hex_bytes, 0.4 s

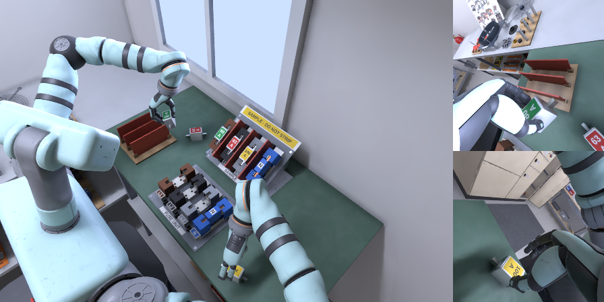R 18 728 254, -1 100 0, -51 0 -86, 45, tips 13 11 105, 18 68 105, 4 68 105. L -200 650 715, 25 97 4, 95 -25 16, 23, tips 13 -20 104, 17 -56 105, 4 -56 105. Base. Camera 803, 0 76 66, 100 0 0

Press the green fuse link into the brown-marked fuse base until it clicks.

8008008008008008007138008008008008008008008008005B07CA82288488C25CE56800800800800800800800800800800800800
